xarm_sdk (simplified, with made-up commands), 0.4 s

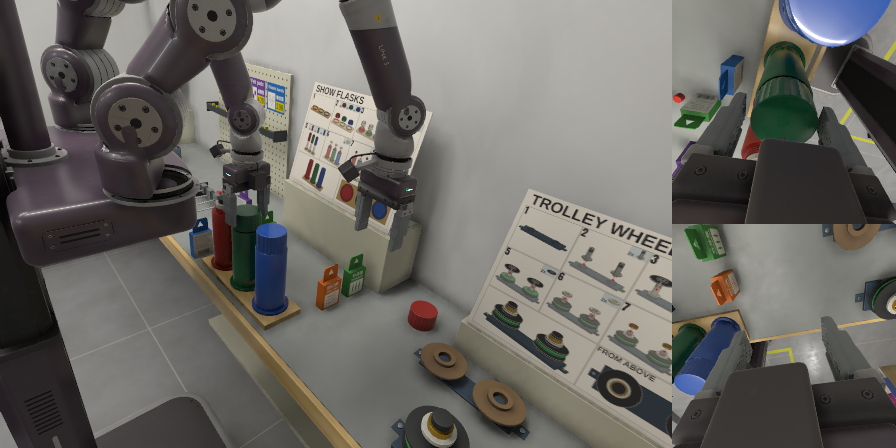R 398 -359 272, -1 0 -100, -1 -100 0, 78. L 291 -59 206, -1 0 -100, -99 -14 1, 79. Base. Camera -92 -739 598, 62 63 -46, 74 -66 10
right.set_servo_cartesian([397.7, -359.4, 271.6, -179.7, 0.4, -0.5])
right.set_gripper_position(703)
left.set_servo_cartesian([290.9, -58.6, 206.0, 179.6, 0.1, -82.0])
left.set_gripper_position(710)
base.move(0.0, 0.0, 0.0)

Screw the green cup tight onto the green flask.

right.set_servo_cartesian([397.6, -359.5, 271.4, -179.7, 0.4, -0.5])
left.set_servo_cartesian([290.9, -58.5, 205.7, 179.7, 0.2, -29.6])
